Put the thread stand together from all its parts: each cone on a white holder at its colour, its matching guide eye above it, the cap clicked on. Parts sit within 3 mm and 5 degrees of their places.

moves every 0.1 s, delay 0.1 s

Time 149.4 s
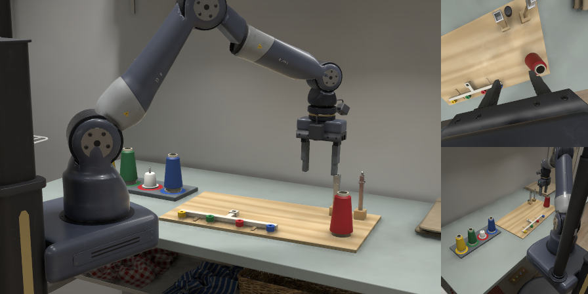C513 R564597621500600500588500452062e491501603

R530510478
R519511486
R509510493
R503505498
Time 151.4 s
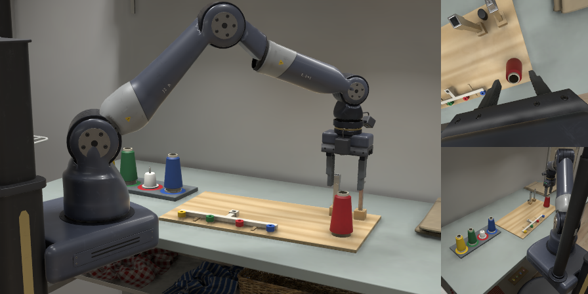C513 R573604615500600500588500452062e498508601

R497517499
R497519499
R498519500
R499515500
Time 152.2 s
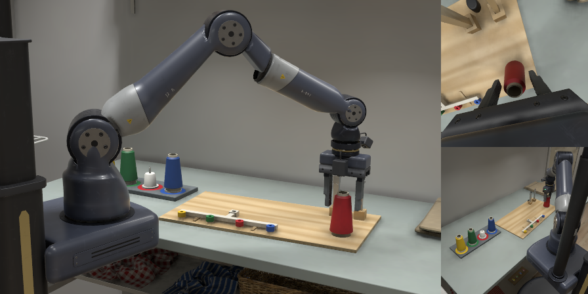C513 R573615614500600500588500452062e502512602

hold
R500499500500500500476
hold
hold
hold
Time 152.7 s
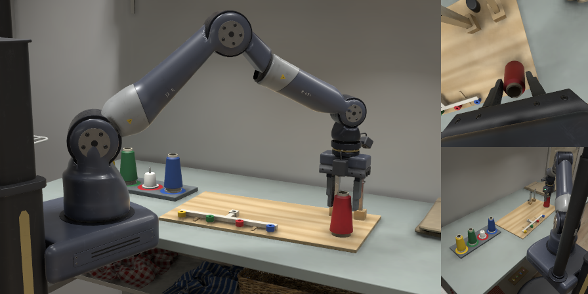C513 R573615614500600500588500452044e502512602

hold
hold
R499499500500500500493
R499499500500500500504
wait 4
R499490500
R496479502
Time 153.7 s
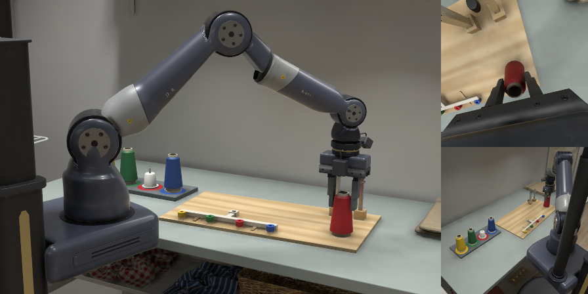C513 R573612615500600500588500452043e501511602

R486470510
R475466518
R467469526
R461478530
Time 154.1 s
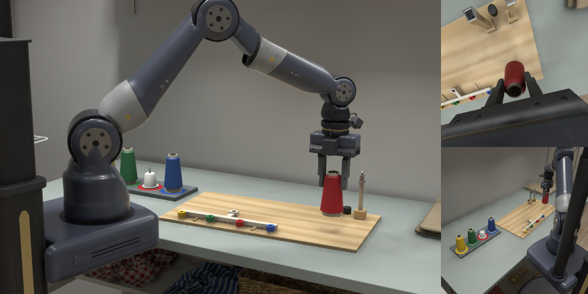C513 R563601622500600500588500452043e491501604

R458485533
R458488533500500500500
R457490532
R457491533
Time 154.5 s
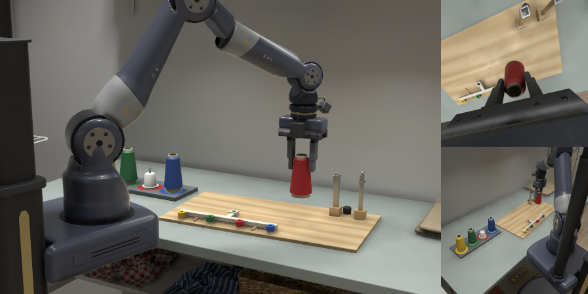C513 R543595638501600500588499452043e478492608

R457492533
R457492533
R457491533
R458491533
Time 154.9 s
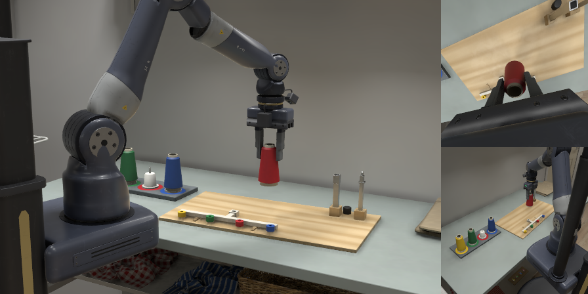C513 R524592653501600500588499452043e467487612

R458491532
R458491532
R457491533
R458491533
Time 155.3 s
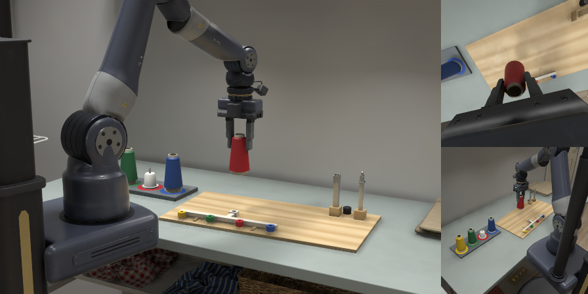C513 R506588667501600500588499452043e457484615

R458492533
R458491533
R458491533500500500500
R458491533
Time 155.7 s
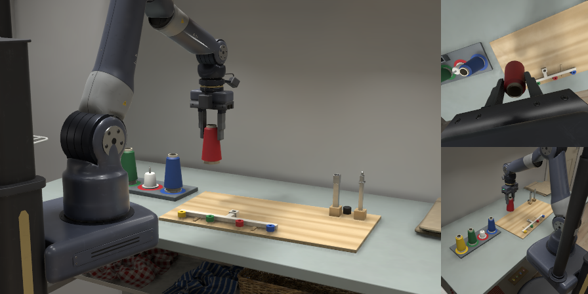C513 R487585682501600500588499452043e449484619

R458492533
R458492533
R458491533
R459491533
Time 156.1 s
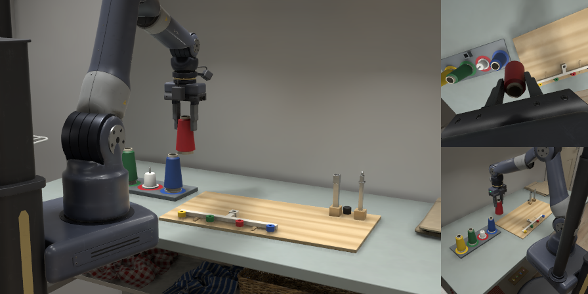C513 R471581695501600500588499452043e444485624

R459494532
R459496532
R463499529
R470503523
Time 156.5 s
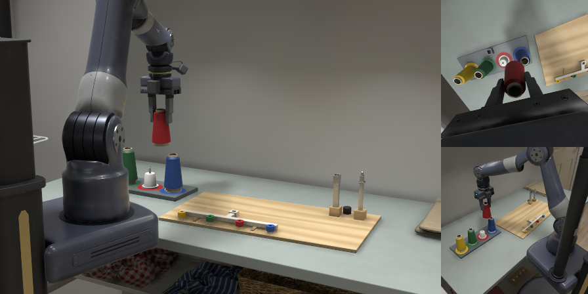C513 R453580709501600500588499452043e438488633

R481507514
R491508507
R497505502
hold
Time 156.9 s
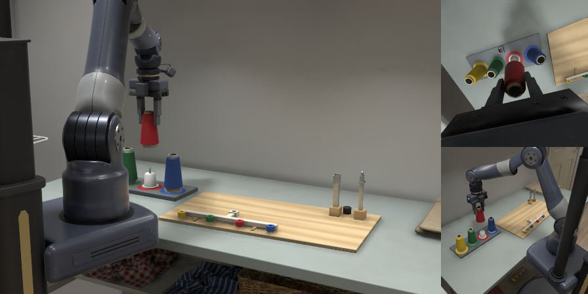C513 R447583714500600500588500452043e436491637

hold
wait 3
R502498498
hold
R501499498
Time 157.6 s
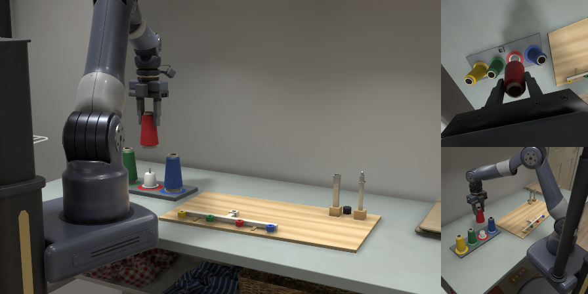C513 R448583713500600500588500452043e437490636

hold
hold
R500507498
R500516498
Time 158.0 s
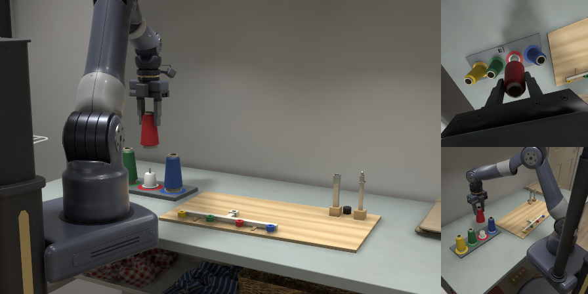C513 R448584713500600500588500452043e437491637

R500525498
R499530497
R500532497
R500530498
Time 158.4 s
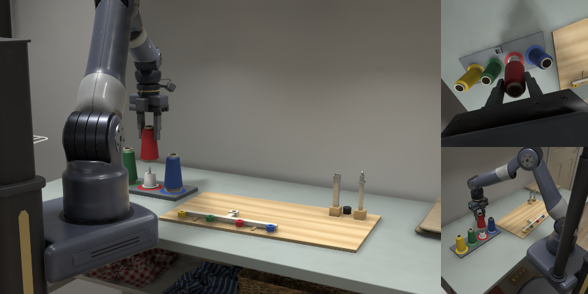C513 R447597713500600500588500452043e437494641

R501528499
R500523499
R500519499
R500516499
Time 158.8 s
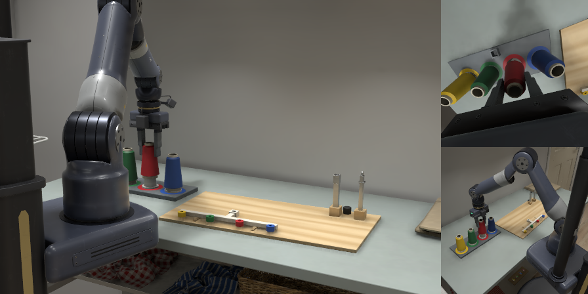C513 R447608713500600500588500452043e438498646

R501512499
R501509498
R500504498
R500500499
